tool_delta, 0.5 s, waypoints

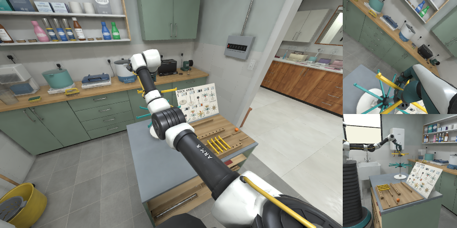R -134 304 657, 3 100 5, -39 -4 92, 4, tips 15 36 125, 24 54 125, 6 56 125, -10 43 56, -22 41 51. Base. Camera 692, 0 60 80, 100 0 0

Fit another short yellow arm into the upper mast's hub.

R500500502499500500496t502509497i499494498m500497499r500500500l500500500 B500500500
